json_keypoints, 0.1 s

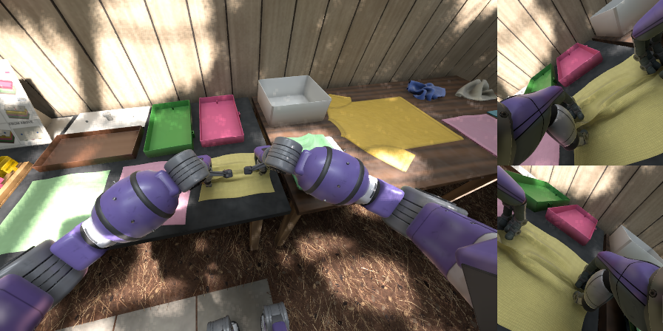R 507 -131 13, 3 0 -100, 100 -1 3, 8, tips 16 39 122, 20 60 124, 4 63 124, -12 62 122. L 505 50 14, 1 0 -100, -100 0 -1, 28, tips 16 -31 121, 20 -67 123, 4 -80 124, -13 -84 122. Base. Camera 167 -16 482, 62 -13 -78, -21 -98 0
{"right": {"points": [503.5, -130.6, 133.2, 492.8, -130.8, 12.9, 520.4, -131.1, 13.6], "thumb": [15.9, 39.0, 121.5], "index": [20.2, 59.6, 123.9], "middle": [4.1, 63.4, 123.7], "ring": [-12.3, 61.6, 121.6]}, "left": {"points": [502.8, 49.6, 133.8, 480.7, 49.6, 13.4, 528.4, 49.4, 14.1], "thumb": [15.6, -31.3, 121.3], "index": [20.3, -67.5, 123.5], "middle": [4.0, -80.4, 123.9], "ring": [-12.7, -83.6, 121.8]}, "base": [0.0, 0.0, 0.000]}

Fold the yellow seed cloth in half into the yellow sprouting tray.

{"right": {"points": [503.5, -130.3, 128.2, 489.4, -130.6, 8.0, 521.5, -130.9, 8.5], "thumb": [15.9, 33.0, 123.5], "index": [20.3, 58.8, 124.1], "middle": [4.1, 62.4, 124.5], "ring": [-12.3, 57.6, 121.6]}, "left": {"points": [503.3, 49.8, 131.2, 496.1, 49.8, 11.0, 516.1, 49.7, 11.4], "thumb": [19.6, -61.3, 108.3], "index": [20.3, -48.5, 118.5], "middle": [4.0, -64.4, 121.9], "ring": [-12.7, -73.6, 121.8]}, "base": [0.2, 0.0, 0.000]}
